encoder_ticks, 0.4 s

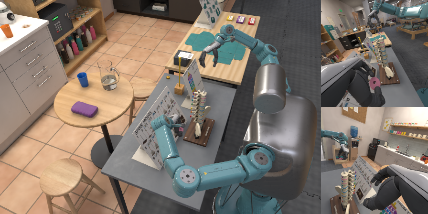R joints 113 71 -74 89 127 -79 -3, 494 -308 1120, -21 43 -88, 81 57 9, 48, tips 15 15 125, 24 78 126, 6 78 125. L joints 111 50 -93 99 129 -63 -13, 472 124 1001, -39 -20 -90, -45 89 0, 20, tips 17 -22 107, 17 -70 108, 6 -45 63. Torso joints 219. Base. Camera 157 869 1988, 35 -61 -71, -88 -47 -4
3337,2858,1203,3061,3495,1147,2018,48,15,15,125,24,78,126,6,78,125,3312,2614,995,3170,3521,1332,1904,20,17,-22,107,17,-70,108,6,-45,63,219,0,0,2048

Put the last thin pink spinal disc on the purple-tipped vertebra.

3337,2858,1203,3062,3495,1148,2019,48,15,15,125,24,78,126,6,78,125,3311,2614,995,3169,3521,1331,1903,5,16,-25,105,18,-65,106,6,-45,63,219,25,-114,2135
